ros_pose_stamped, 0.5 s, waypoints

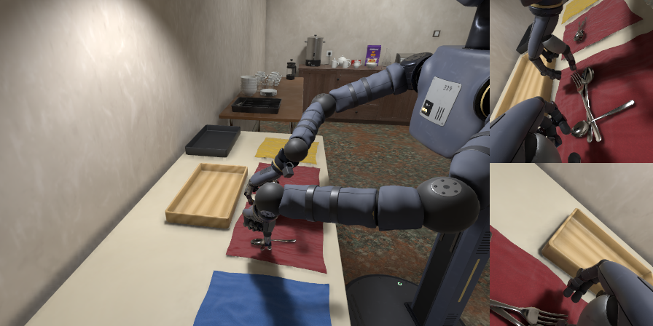R 613 -4 861, 0 0 -100, 99 -16 0, 30, tips 15 24 124, 23 69 125, 7 70 125, -10 41 66, -21 39 59. L 611 177 868, 0 0 -100, -21 98 0, 15, tips 17 -26 106, 17 -67 107, 6 -44 73, -10 -40 66, -21 -39 59. Base. Camera 654 808 1409, 1 -90 -44, -100 -1 -1
right_pose: {position: {x: 0.6130, y: -0.0036, z: 0.8605}, orientation: {x: -0.761, y: -0.648, z: 0.000, w: 0.001}}
right_gripper: {position: 0.0305}
right_thumb: {thumb_x: 0.0150, thumb_y: 0.0240, thumb_z: 0.1241}
right_index: {index_x: 0.0235, index_y: 0.0692, index_z: 0.1250}
right_middle: {middle_x: 0.0067, middle_y: 0.0698, middle_z: 0.1255}
right_ring: {ring_x: -0.0097, ring_y: 0.0405, ring_z: 0.0663}
right_little: {little_x: -0.0213, little_y: 0.0393, little_z: 0.0592}
left_pose: {position: {x: 0.6107, y: 0.1774, z: 0.8678}, orientation: {x: -0.106, y: 0.994, z: 0.001, w: 0.000}}
left_gripper: {position: 0.0150}
left_thumb: {thumb_x: 0.0169, thumb_y: -0.0255, thumb_z: 0.1062}
left_index: {index_x: 0.0172, index_y: -0.0674, index_z: 0.1074}
left_middle: {middle_x: 0.0061, middle_y: -0.0436, middle_z: 0.0732}
left_ring: {ring_x: -0.0098, ring_y: -0.0400, ring_z: 0.0656}
left_little: {little_x: -0.0209, little_y: -0.0393, little_z: 0.0590}
base: {forward: 0.0000, left: 0.0000, turn_left: 0.000}

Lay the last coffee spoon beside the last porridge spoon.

right_pose: {position: {x: 0.6237, y: -0.0498, z: 0.8628}, orientation: {x: -0.746, y: -0.666, z: 0.000, w: 0.001}}
right_gripper: {position: 0.0309}
right_thumb: {thumb_x: 0.0151, thumb_y: 0.0239, thumb_z: 0.1241}
right_index: {index_x: 0.0235, index_y: 0.0693, index_z: 0.1251}
right_middle: {middle_x: 0.0067, middle_y: 0.0697, middle_z: 0.1255}
right_ring: {ring_x: -0.0098, ring_y: 0.0406, ring_z: 0.0663}
right_little: {little_x: -0.0211, little_y: 0.0393, little_z: 0.0593}
left_pose: {position: {x: 0.6056, y: 0.1557, z: 0.8625}, orientation: {x: -0.088, y: 0.996, z: 0.001, w: 0.000}}
left_gripper: {position: 0.0087}
left_thumb: {thumb_x: 0.0175, thumb_y: -0.0284, thumb_z: 0.1053}
left_index: {index_x: 0.0178, index_y: -0.0631, index_z: 0.1066}
left_ring: {ring_x: -0.0098, ring_y: -0.0402, ring_z: 0.0653}
left_little: {little_x: -0.0211, little_y: -0.0393, little_z: 0.0588}
